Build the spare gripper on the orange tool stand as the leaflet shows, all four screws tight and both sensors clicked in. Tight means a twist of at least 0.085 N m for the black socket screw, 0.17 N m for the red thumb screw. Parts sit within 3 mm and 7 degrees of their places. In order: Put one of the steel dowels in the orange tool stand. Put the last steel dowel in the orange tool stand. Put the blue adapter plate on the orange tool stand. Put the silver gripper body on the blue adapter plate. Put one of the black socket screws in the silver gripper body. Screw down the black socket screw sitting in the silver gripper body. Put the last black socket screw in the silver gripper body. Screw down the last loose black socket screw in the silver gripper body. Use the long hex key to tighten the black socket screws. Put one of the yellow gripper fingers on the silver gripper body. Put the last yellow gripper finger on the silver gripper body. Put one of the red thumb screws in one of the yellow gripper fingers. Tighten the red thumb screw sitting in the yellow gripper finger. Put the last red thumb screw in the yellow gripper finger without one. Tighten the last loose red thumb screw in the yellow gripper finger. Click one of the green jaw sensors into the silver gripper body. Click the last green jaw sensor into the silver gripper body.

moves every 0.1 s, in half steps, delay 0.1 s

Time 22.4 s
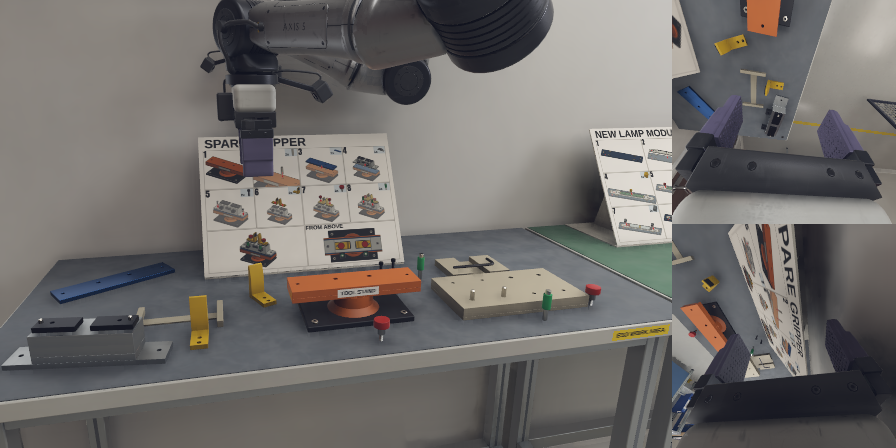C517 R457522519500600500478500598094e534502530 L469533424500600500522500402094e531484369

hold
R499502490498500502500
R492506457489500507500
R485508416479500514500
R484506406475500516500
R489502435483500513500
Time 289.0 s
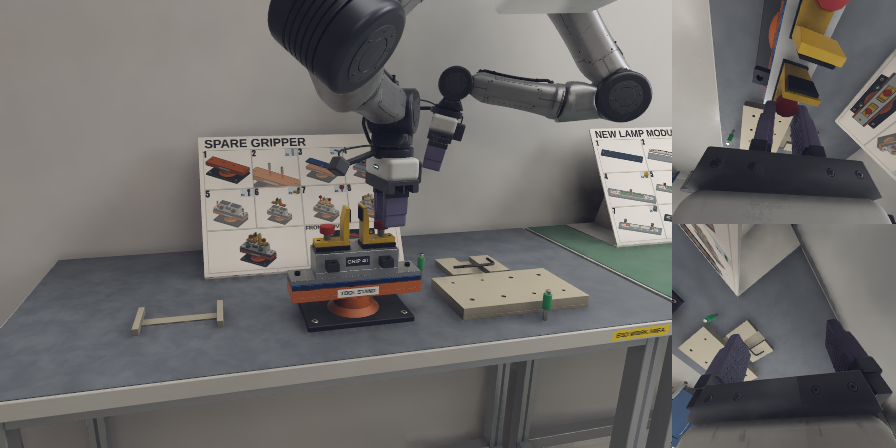C517 R552550532478597505520500598094e642511514 L520561450500600500477500597023e498489376

L497500488500612498500
L497500490500606500500
L497500494500566500500
L498500500500524500500
hold
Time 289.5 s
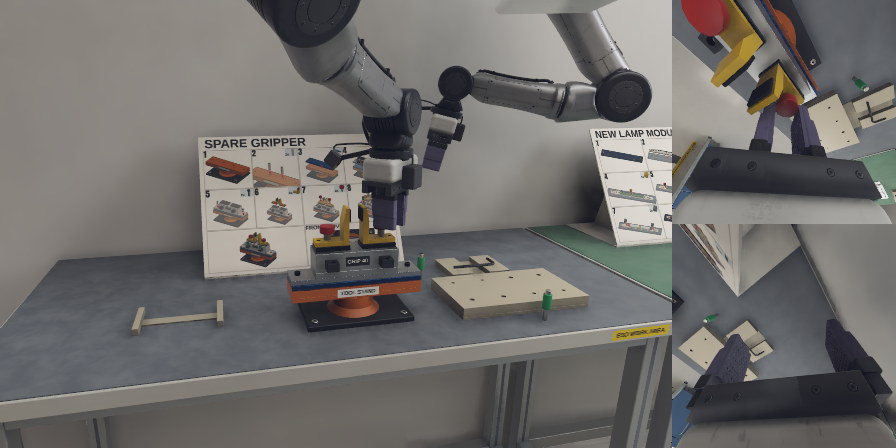C517 R551550532478597505520500598094e642511514 L520561447501600500555500583023e489479381

L500500502
L500500502500500500514
L500500502500504500507
L500500502500498500500
L501500506500458500500
L505500508500414500500
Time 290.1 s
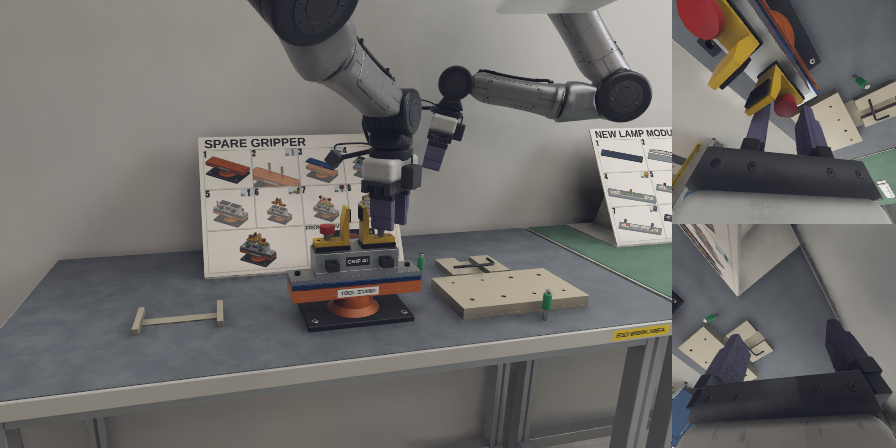C517 R552550533478597505520500598094e642511514 L520561448501600500556500583037e488478382

L505500512500392502500
L503500514500388502500
L497502514500388500500e539542485
L495502512500388500500e537538487
L491500511500386502500
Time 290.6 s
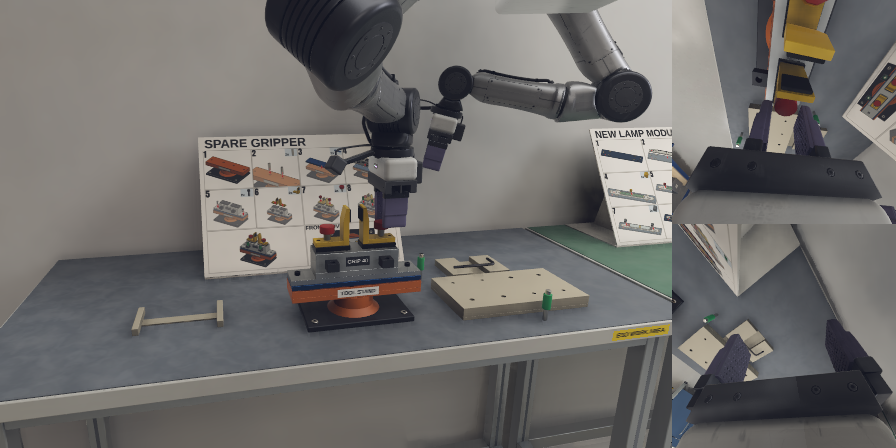C517 R552550533478597505520500598094e642511514 L520561451501600500467500594030e498490376

L491500509500394500470
L494500505500432500500
L498500502500478500500
L504500496500538500500
L509500493500586500500
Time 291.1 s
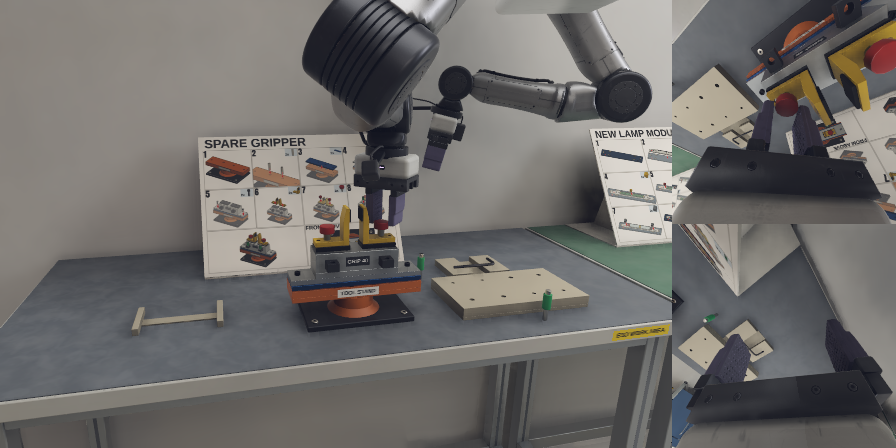C517 R552550533478597505520500598094e642511514 L519561453501600500413500549024e506497374

L509500489500610500500
L507500489500614500500
L503500486500614500500e454454518
L501500488500612500500e452450522
L497500488500612500500
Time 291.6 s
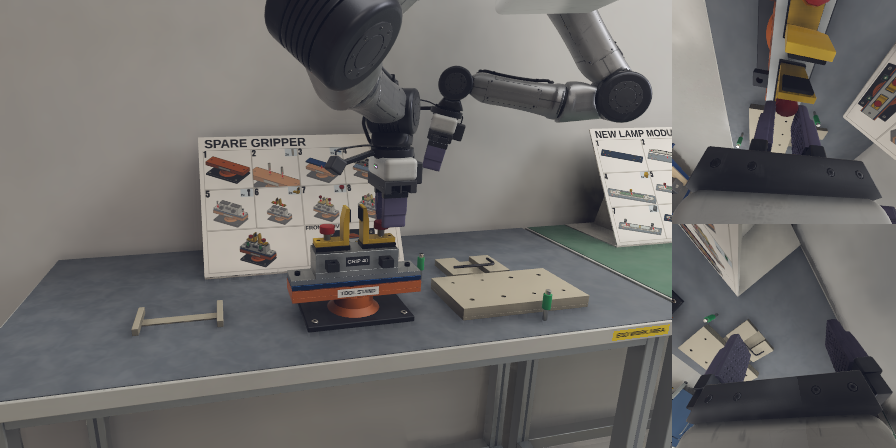C517 R552550532478597505520500598094e642511514 L520561450500600500488500599023e496487377

L495500490500606500514
L497500494500570500507
L498500500500524500500
L501500506500462500500
L505500510500414500500
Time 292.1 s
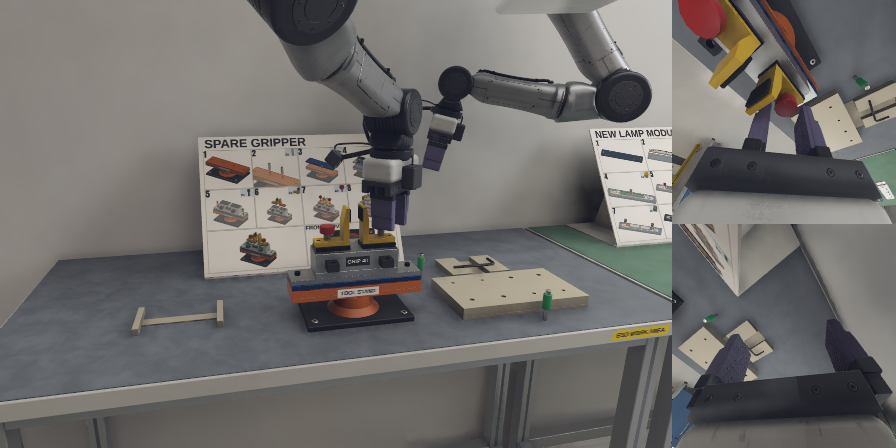C517 R551550533478597505520500598094e642511514 L520561448500600500556500583033e488478382

L505502512500392500500
L501500514500386500500
L497500514500386500500
L495500512500388502500
L493502511500388502500
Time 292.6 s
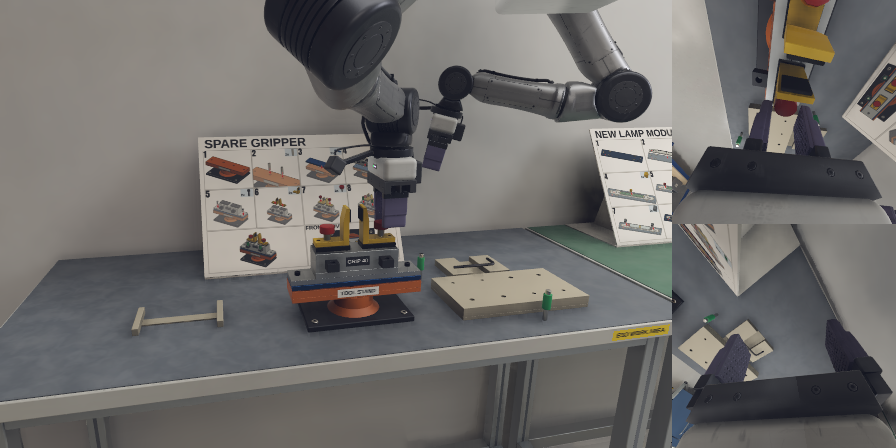C517 R551550532478597505520500598094e642511514 L520561451501600500467500594030e498490376

L491502509500394500470
L494500505500430500500
L498500502500478500500
L502500496500538500500e479484506
L509500493500586500500
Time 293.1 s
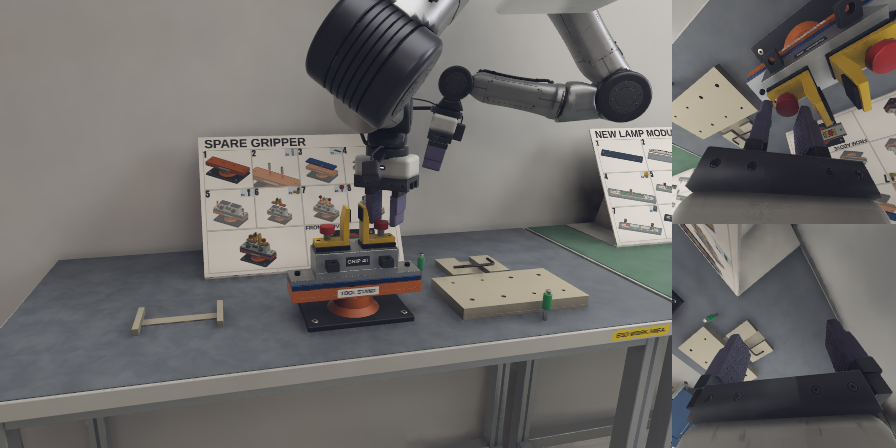C517 R552550532478597505520500598094e642511514 L519561453501600500413500549025e507497374

L509500489500610500500
L507500489500614500500
L503500486500614500500
L501500488500612500500
L497500488500612500500e454448524
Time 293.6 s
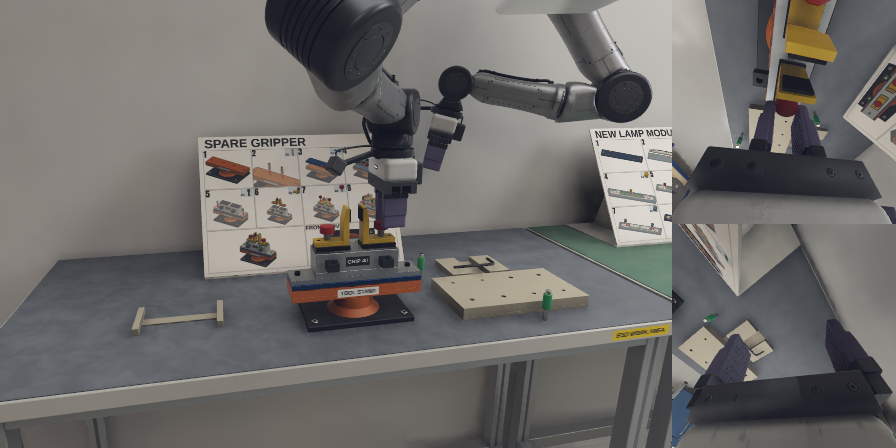C517 R552550532478597505520500598094e642511514 L520561450500600500488500599023e496488377

L495500490500606500514
L497500494500570500506
L498500500500524500500
L501500506500462500500
L505500512500414500500
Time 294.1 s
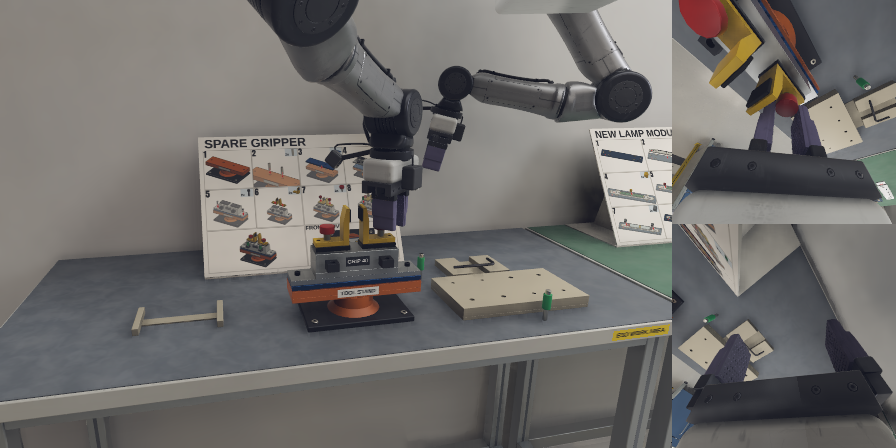C517 R551550532478597505520500598094e642511514 L520561447500600500556500583027e488478382

L505500512500392500500
L501500514500388500500
L497500512500388500500
L495500512500388502500
L493502511500386502500
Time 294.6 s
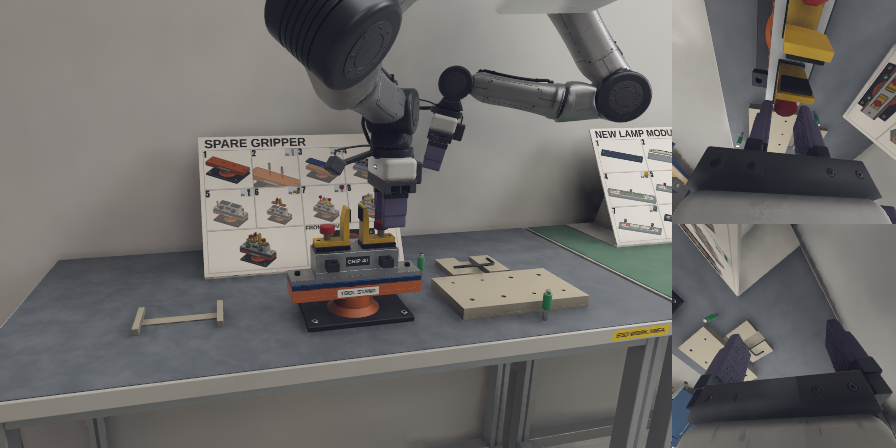C517 R552550533478597505520500598094e642511514 L520561451501600500468500595029e498490376

L491502509500394500471
L494500505500430500500
L498500502500476500500
L502500498500538500500e479484506
L507500493500588500500
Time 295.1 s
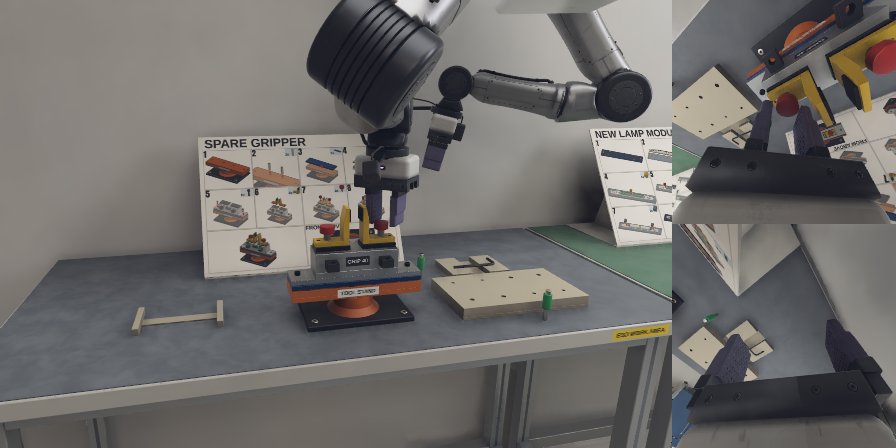C517 R552550532478597505520500598094e642511514 L519561453500600500413500549029e507497374

L507498491500610500500
L507500489500612500500
L505500486500612500500
L501500488500612498500e454452520
L497500488500612498500e454448524
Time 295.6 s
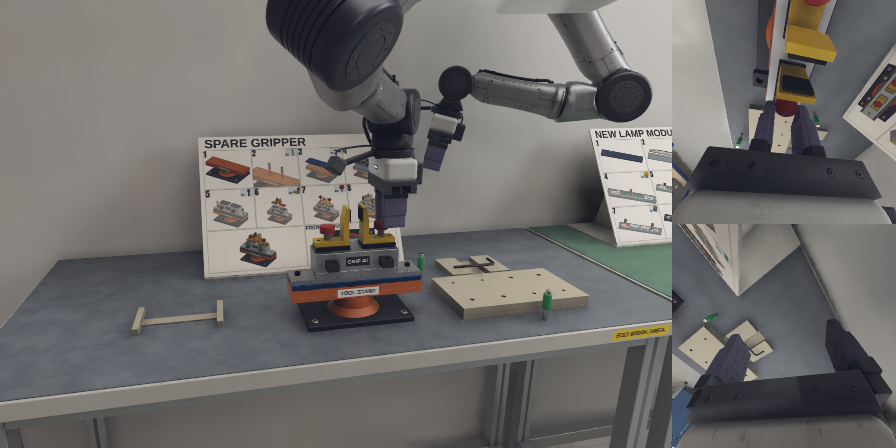C517 R552550532478597505520500598094e642511514 L520561450500600500488500599023e496488377

L495500490500606500507e458452527
L497500494500572500500
L498500500500524500500
L501500506500462500500
L505500512500412500500
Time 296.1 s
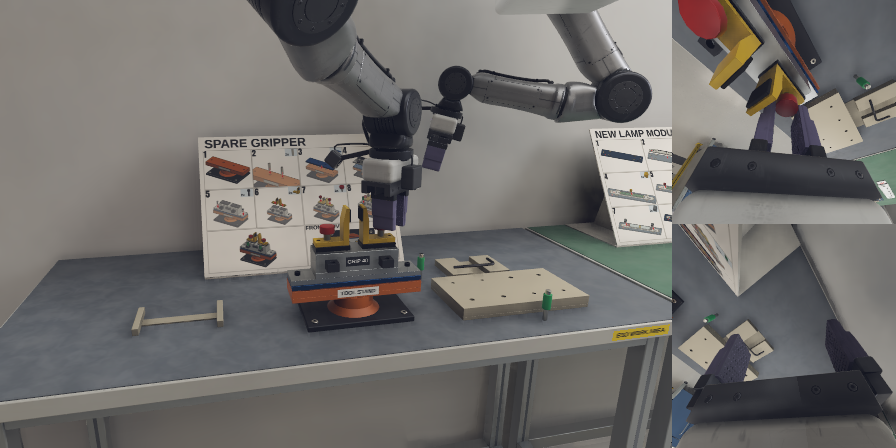C517 R551550532478597505520500598094e642511514 L520561447500600500557500582024e488478382

L505502512500390500500
L501502514500388502500
L497500514500388502500
L495500512500386500500
L493500509500386500500
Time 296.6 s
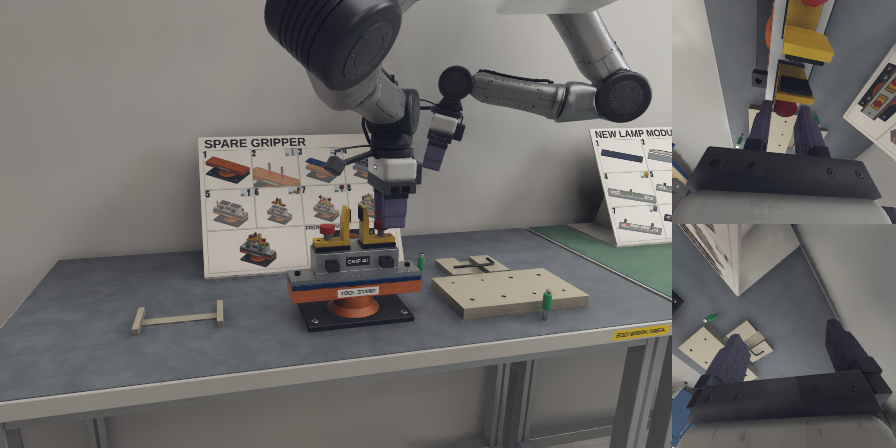C517 R552550533478597505520500598094e642511514 L520561451500600500468500595030e498490376

L491500509500394502470
L493502507500430502500
L498502502500478500500
L504500496500538500500e480482504
L509498493500586500500
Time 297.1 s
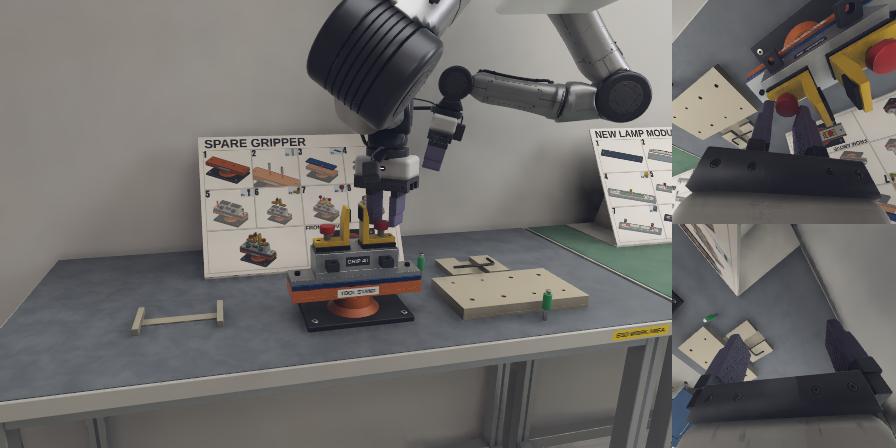C517 R552550533478597505520500598094e642511514 L519561453500600500413500549024e507498374

L509498489500610500500
L507498487500614500500
L503498486500614500500
L501498488500612500500
L497498488500612500500
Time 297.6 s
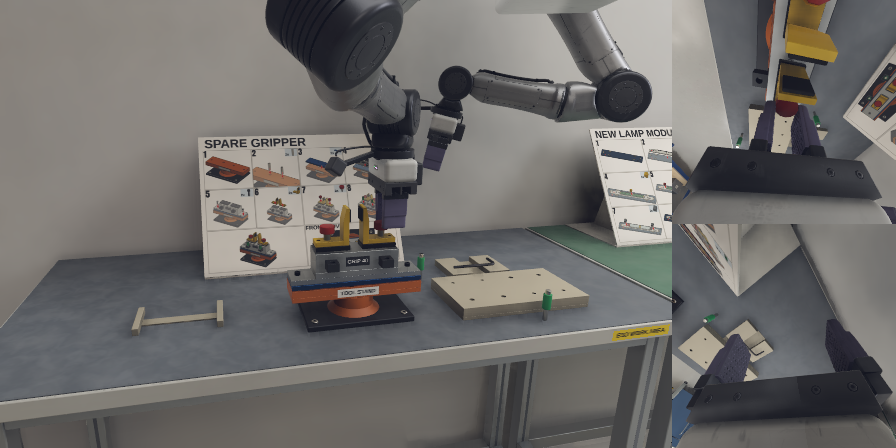C517 R552550532478597505520500598094e642511514 L521561450500600500488500599023e496488377

L495498490500606500500
L497498494500566500500
L498498500500524500500
hold
hold
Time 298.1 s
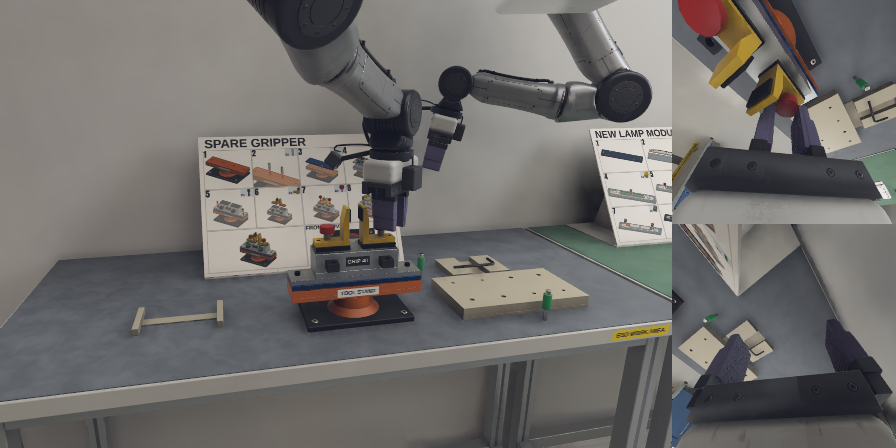C517 R552550532478597505520500598094e642511514 L520561447500600500556500583023e489479381

L500498502500504500514
L500498502500500500507
L501498508500458500500
L503498512500412502500
L503500514500390502500
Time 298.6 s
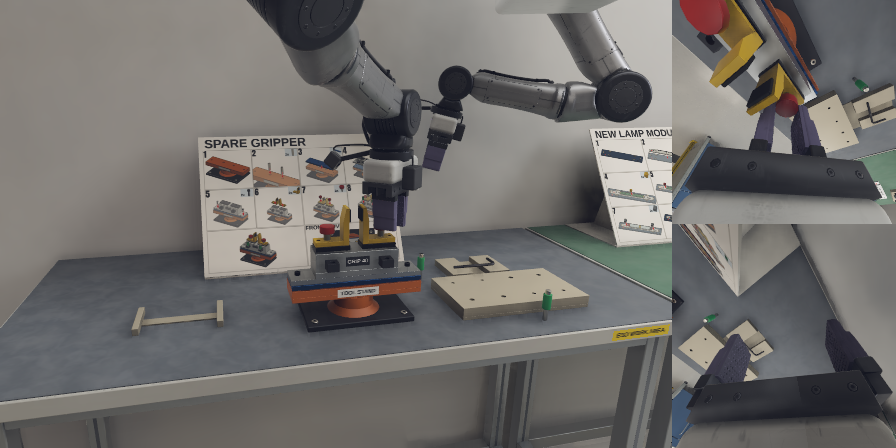C517 R552550532478597505520500598094e642511514 L520561448501600500547500588026e490480380

L503502512500388500500
L499502512500388500500e539542485
L495500514500388502500e537538489
L491500511500386502500
L491502509500394500470
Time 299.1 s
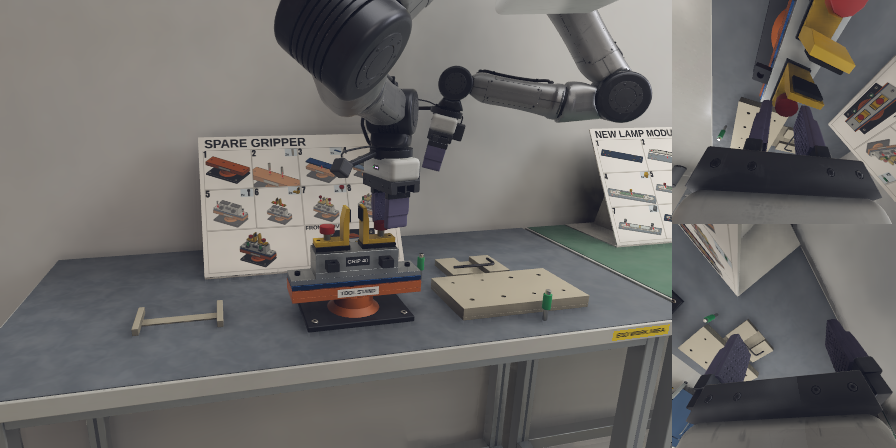C517 R551550532478597505520500598094e642511514 L520561452500600500449500586030e501492375

L494502505500430500500
L498500502500478500500
L504500496500538500500
L509500493500586500500
L509500489500610500500
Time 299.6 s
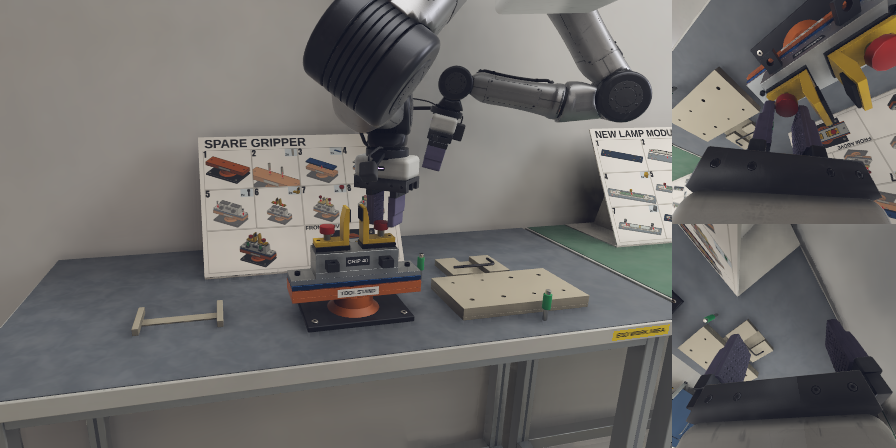C517 R552550533478597505520500598094e642511514 L519561453500600500419500558024e505496374

L507500489500614500500
L503500486500612500500e452454518
L501500488500612500500
L497500488500612500500
L495500490500606500514
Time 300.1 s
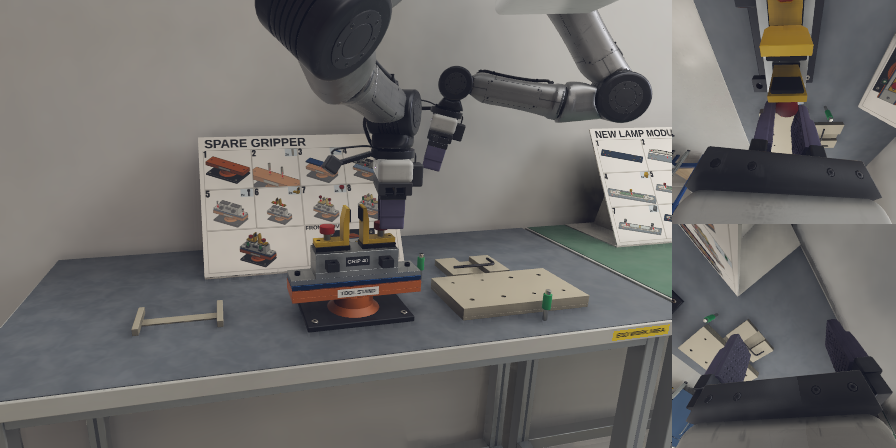C517 R551550532478597505520500598094e642511514 L520561449500600500509500600023e494485378

L497500494500570500507
L498500500500524500500
L501500506500462500500
L505500512500414500500
L505500514500390500500
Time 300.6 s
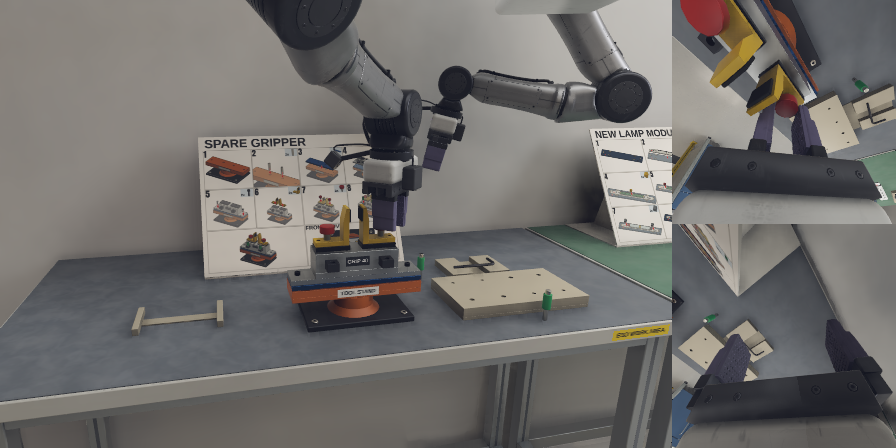C517 R551550532478597505520500598094e642511514 L520561448500600500547500588029e489480381

L501500514500386500500
L497500512500386500500
L495500512500386502500
L493500511500388502500
L491502509500396500470
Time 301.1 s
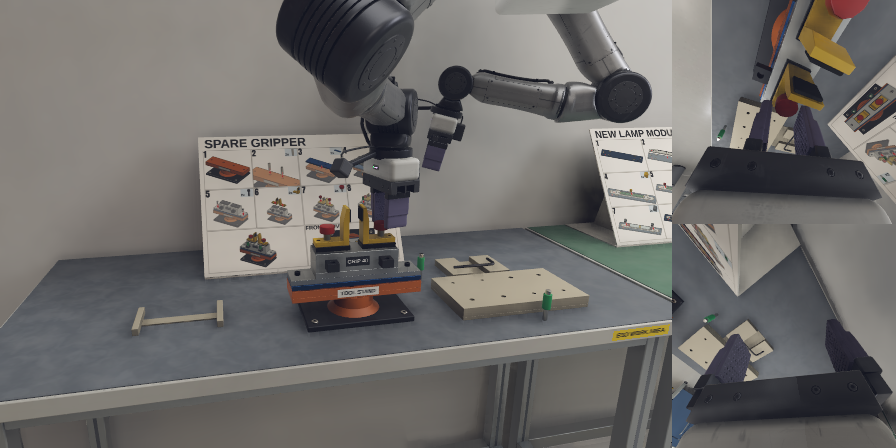C517 R551550532478597505520500598094e642511514 L520561451500600500448500585030e501493375

L494502505500432500500
L498500502500478500500
L502498498500538500500e479482506
L507500493500586500500
L509500489500608500500
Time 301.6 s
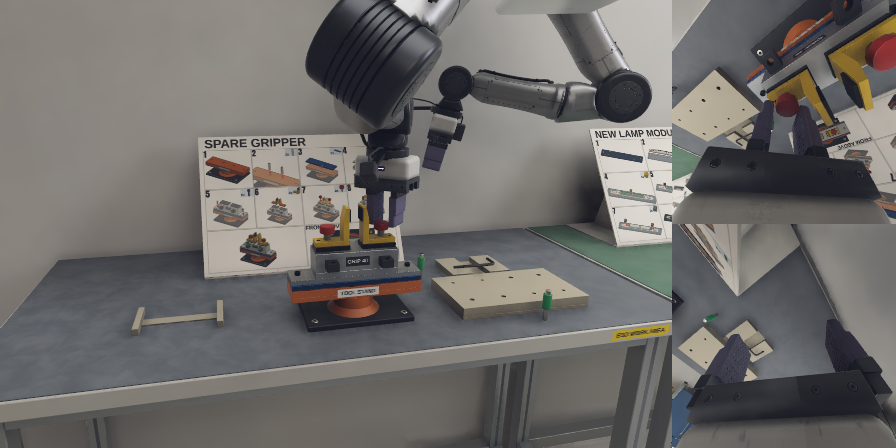C517 R552550533478597505520500598094e642511514 L519561453500600500419500559024e506496374

L507500489500614500500
L503500486500614500500
L501500486500614500500
L497500488500614500500e452448526
L495500490500606500514
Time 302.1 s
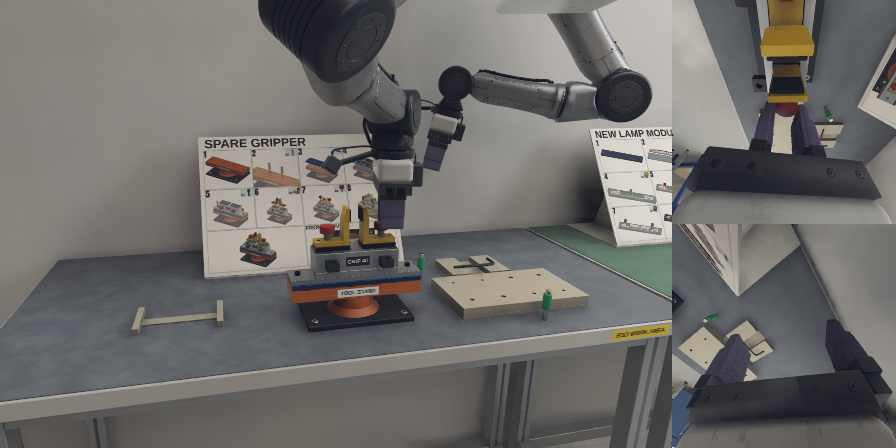C517 R552550532478597505520500598094e642511514 L521561449500600500508500600023e495486377

L497500494500570500507
L498500500500524500500
L501500506500462500500
L503500510500412500500
L505500512500390500500
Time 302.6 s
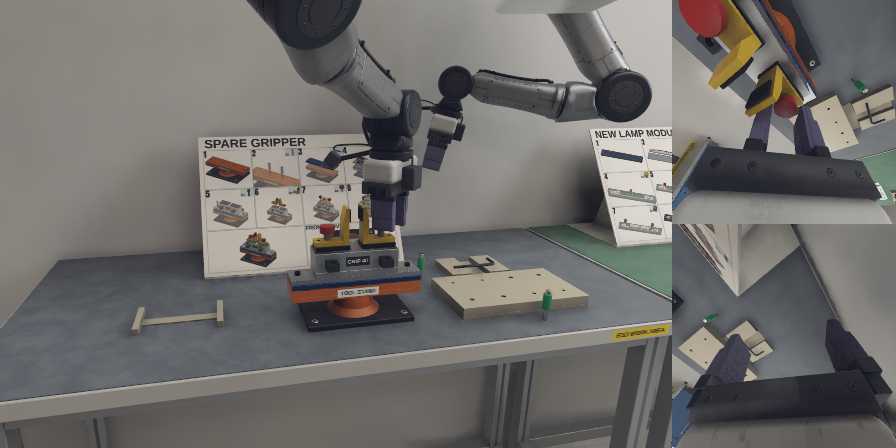C517 R551550533478597505520500598094e642511514 L520561448500600500547500588030e490480381

L503500514500388500500
L497500514500388502500
L495500512498388502500
L493500511500388500500
L491502509500396500470
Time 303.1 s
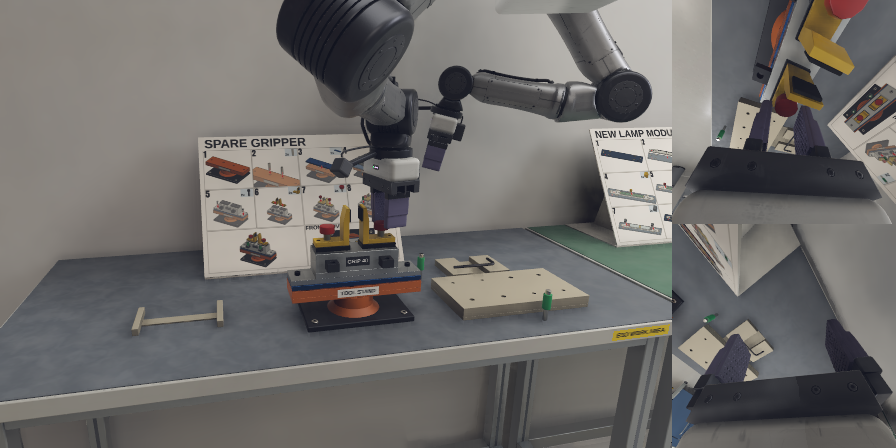C517 R552550532478597505520500598094e642511514 L520561451500600500448501585030e501493375

L494502505500430500500
L498500502500476502500
L504500496500538500500
L509500493500588500500e461468509
L509500489500610500500e453458512
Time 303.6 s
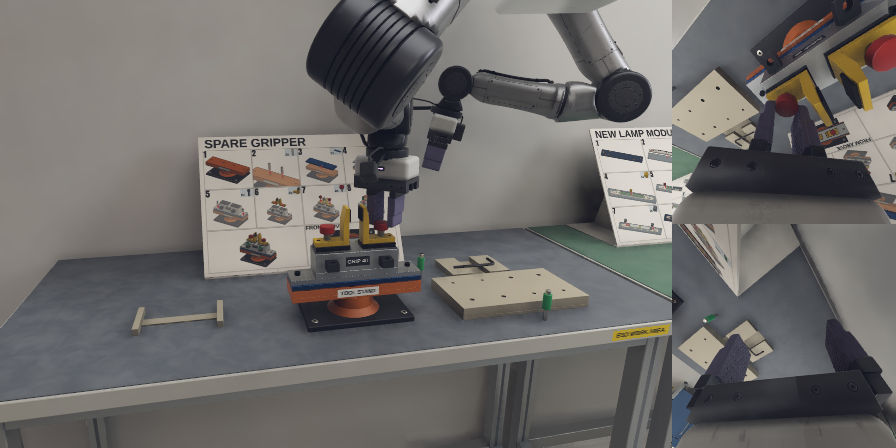C517 R552550533478597505520500598094e642511514 L519561453500600500419501558023e506497374

L507500489500614500500e453456514
L503500486500614500500
L501500488500612500500
L497500488500612500500
L495500490500606500515
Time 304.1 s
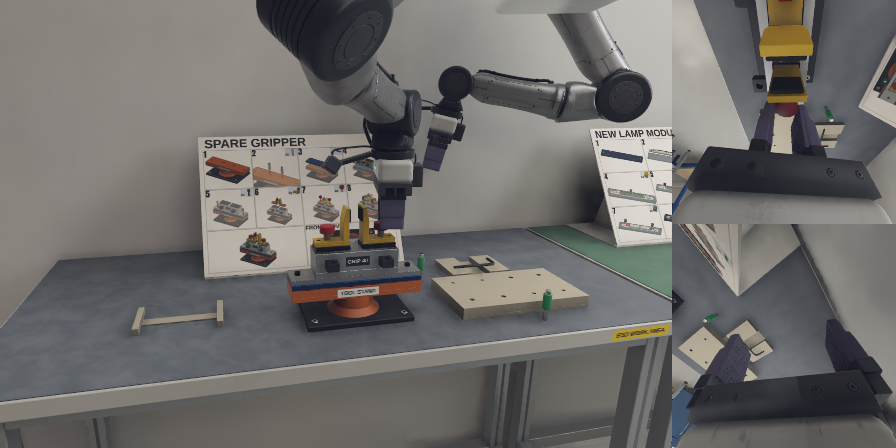C517 R552550532478597505520500598094e642511514 L521561449500600500508500600023e494485378

L497500494500570500506
L498500500500524500500
L501500506500462500500
L505500512500412500500
L505500512500390500500
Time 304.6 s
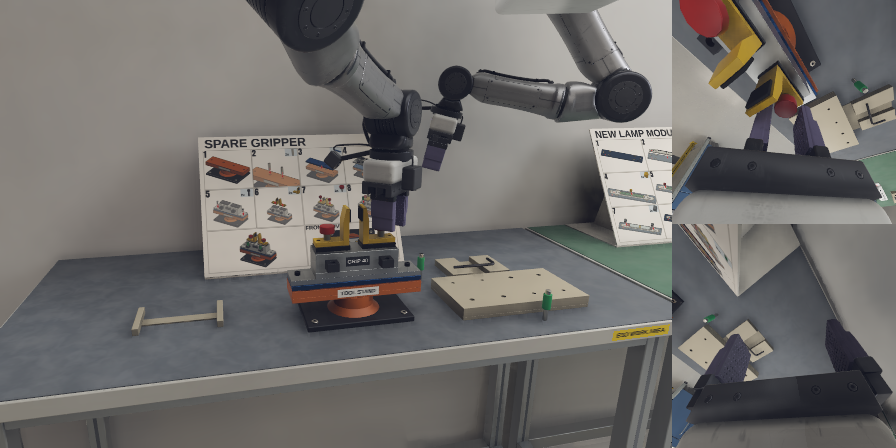C517 R551550533478597505520500598094e642511514 L520561448500600500547500588029e490480380

L501500514500388500500
L497500512500388500500
L495500512500388502500
L493500511500386502500
L491502509500394500471e537532493
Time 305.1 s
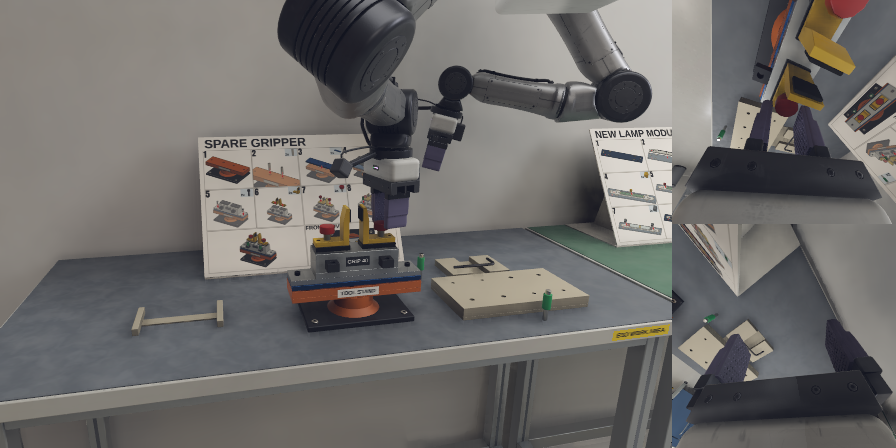C517 R552550532478597505520500598094e642511514 L520561451500600500448500586029e502493375

L494502505500430500500
L496500502500478500500
L504500498500538500500
L509500493500586500500
L509500489500610500500
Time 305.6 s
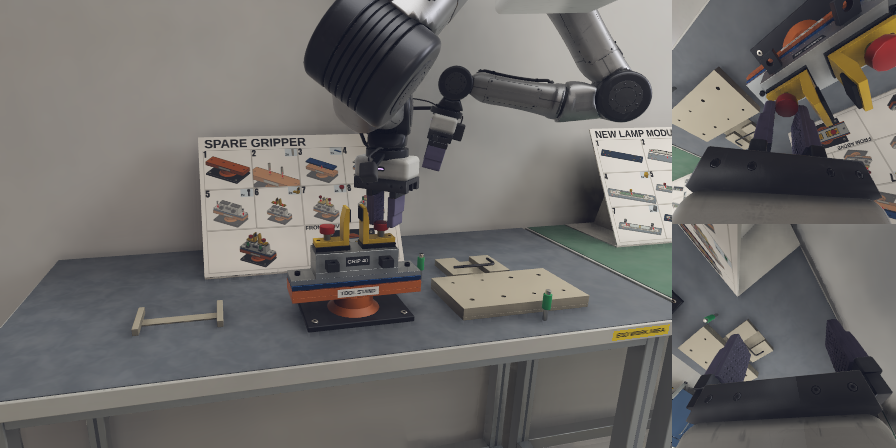C517 R552550533478597505520500598094e642511514 L519561453500600500419500558023e506496374

L507500489500614500500
L503500486500612500500
L501498488500612500500
L497498488500612500500
L495498490500606500500e456450526
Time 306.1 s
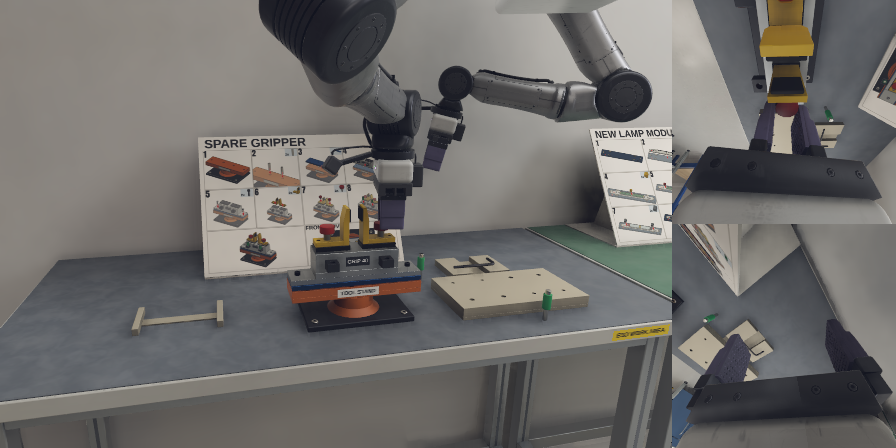C517 R552550532478597505520500598094e642511514 L520561449500600500508500600023e495486377

L497498494500568500500
hold
L500498502500504500500
hold
L500498502500502500514
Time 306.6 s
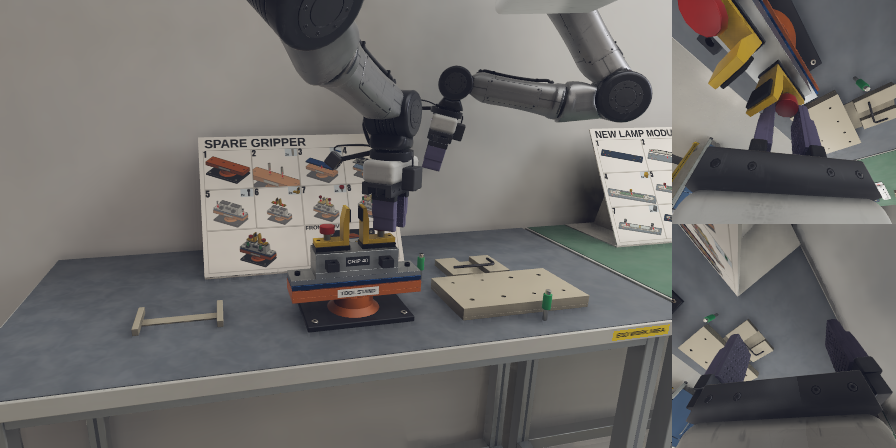C517 R552550532478597505520500598094e642511514 L520561447500600500555500583023e489479381

L500498502500506500506
L500498502500500500500
L501500506500456500500
L505502510500408500500
L505502512500386500500
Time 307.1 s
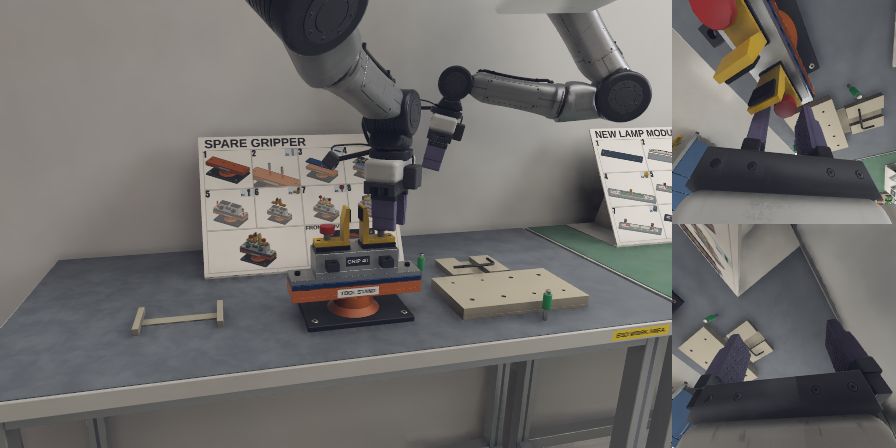C517 R551550532478597505520500598094e642511514 L520561448500600500537500593029e490480380

L501500514500388502471
L497500508500424502500
L500500504500474500500
L500500496500540500500
L501500490500594500500
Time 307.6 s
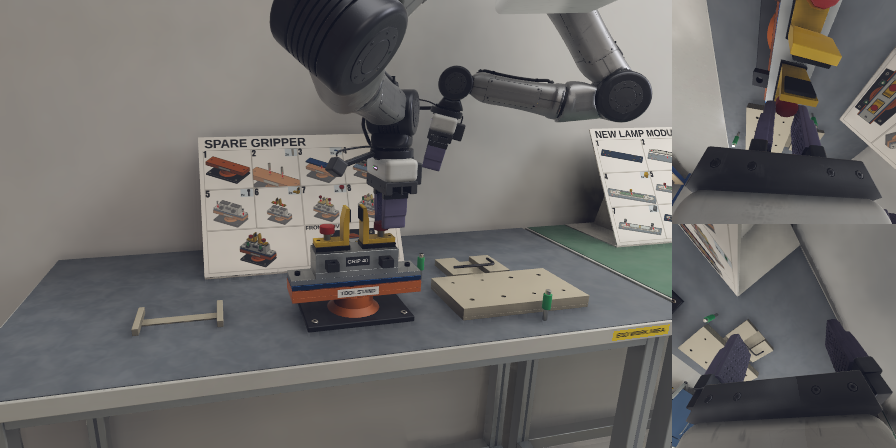C517 R552550532478597505520500598094e642511514 L520561450500600500476500597023e499490376

L499500488500618500500
L495500488500612498500
L497500494500572498500
L498500498500530500500
L502500500
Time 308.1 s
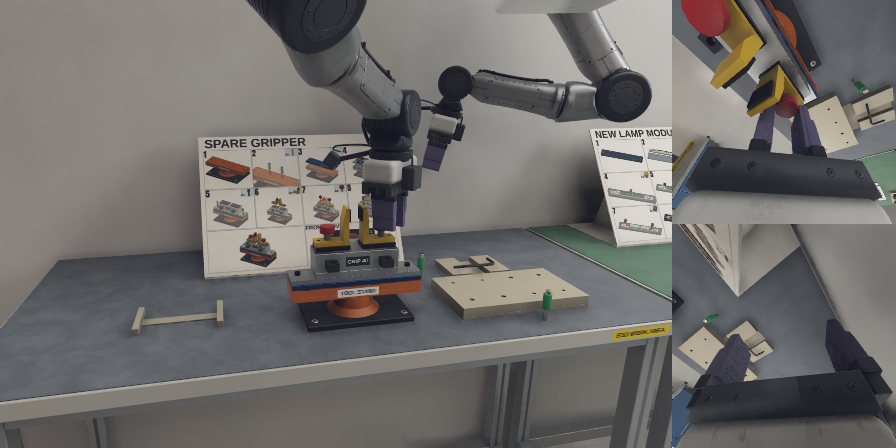C517 R551550532478597505520500598094e642511514 L520561448500600500554500584023e490480380

hold
L502500502500502500514
L502500502500502500507
hold
L500500500500500500500
hold
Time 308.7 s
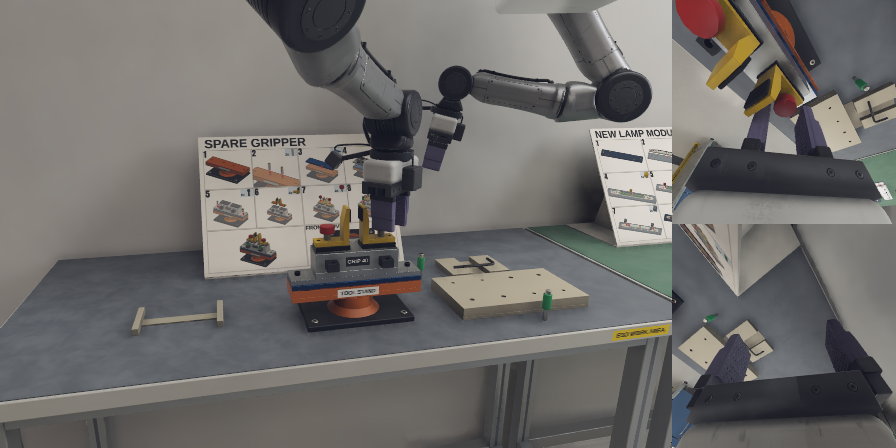C517 R552550533478597505520500598094e642511514 L520561448500600500556500583037e489480381

L500494498
L502488500
L510480499500498500500
L522472498500494500500e496494500
L549472494500488500500
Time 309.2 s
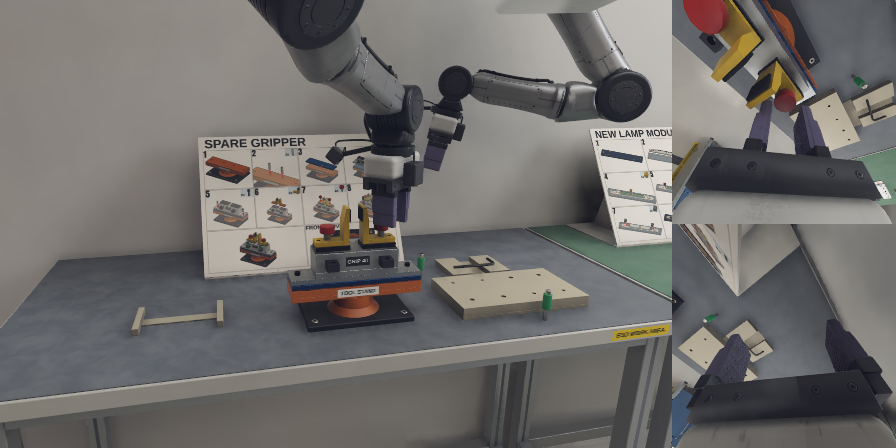C517 R551550533478597505520500598094e642511514 L521559447500600500555500583030e489479380

L573476492500480500497
L597488488500474498500
L611500487500472500500
L613514487500472500500
L611528489500472500500
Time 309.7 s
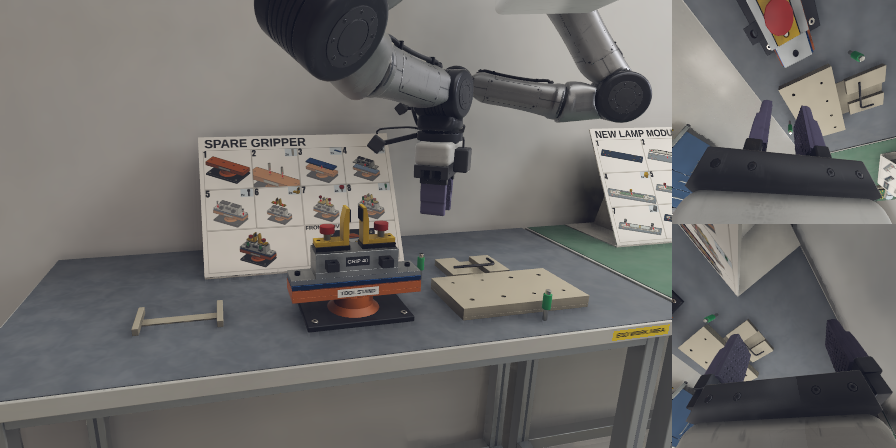C517 R551550532478597505520500598094e642511514 L541554445500600500538500592030e496489380

L607544487500472500500
L603554489500474500500
L597560488500476500500
L589562489500476500500
L571564490500482500500
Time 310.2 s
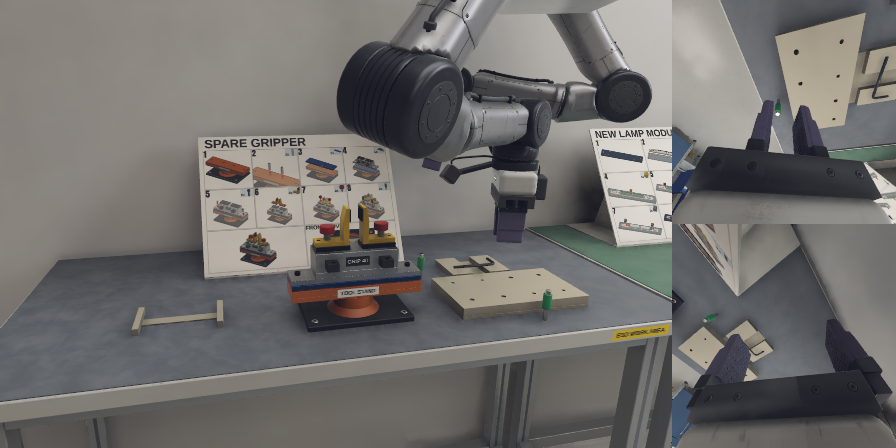C517 R552550532478597505520500598094e642511514 L570566442500600500514500599027e516509381

L553560492500488500500
L528550496500492500500
L512538499
L502524500
L500510500
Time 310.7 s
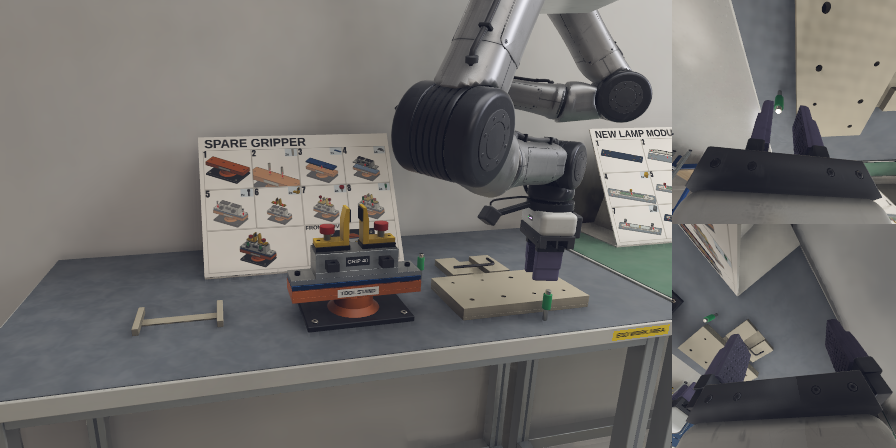C517 R552550532478597505520500598094e642511514 L582580441500600500503500600027e529516382

hold
hold
L500500500
hold
L500502500
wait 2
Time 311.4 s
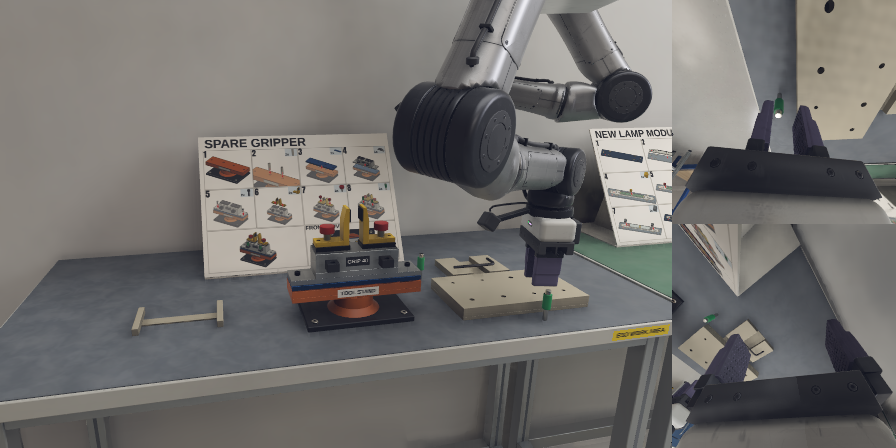C517 R552550532478597505520500598094e642511514 L582582441500600500503500600027e529516382

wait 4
L500504496
L502512494
L503522492
L502530494
L500528496
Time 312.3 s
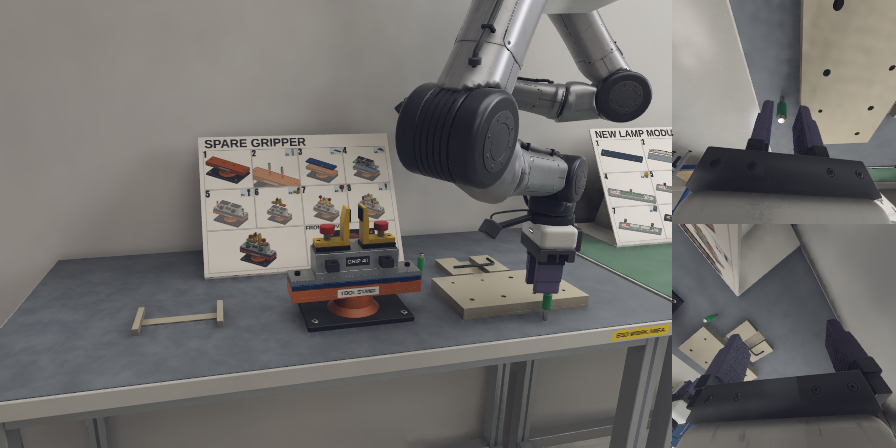C517 R552550532478597505520500598094e642511514 L582585439500600500503500600027e530516381

L500522500
L500514500
L500508500500500498500
L500502500
hold
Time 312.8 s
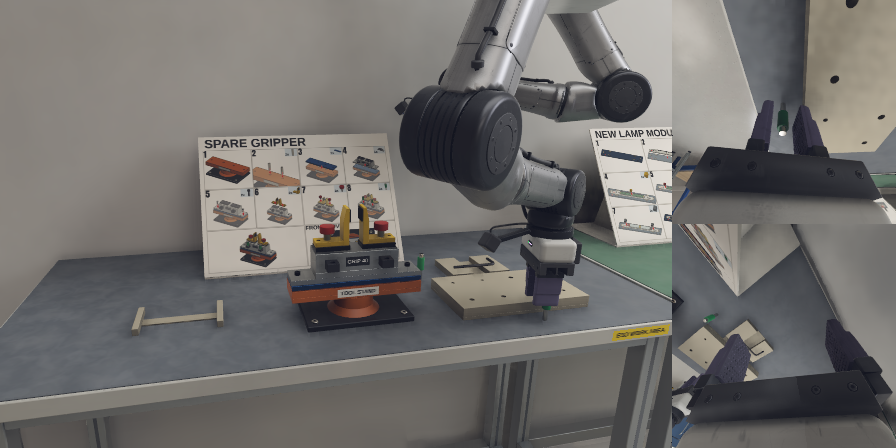C517 R552550532478597505520500598094e642511514 L582590439501600500503500600027e531516382

hold
L500500500500500500473
hold
hold
hold
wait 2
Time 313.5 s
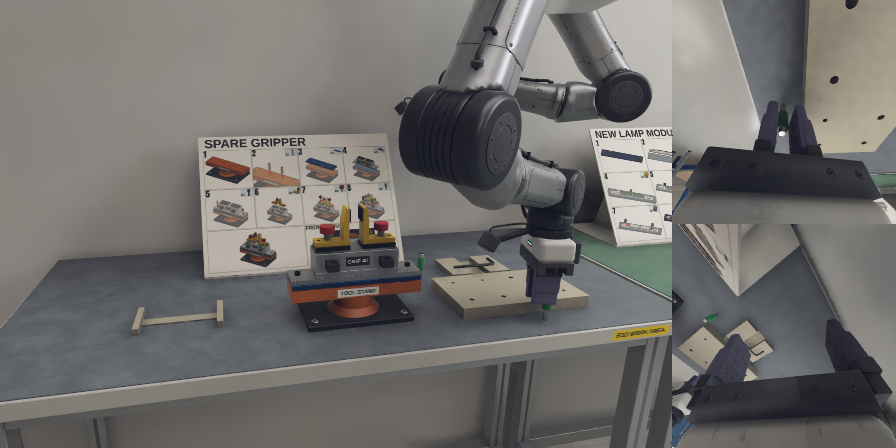C517 R552550532478597505520500598094e642511514 L582590439501600500503500600014e531516382

hold
hold
L500496500
L496490500500498500500
L483480493500488500500
L467472485500478500500
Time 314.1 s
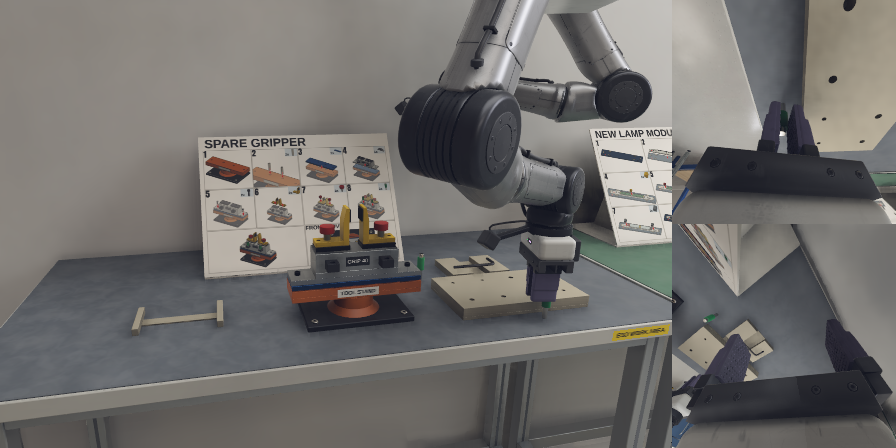C517 R552550533478597505520500598094e642511514 L582588439501600500502500600013e530516382

L442466473500462500500e478466446
L420462467500448500500e476454430
L403462464500438500500e478446422
L395464465500432502500e482442424
L392464471500430502500e486444433
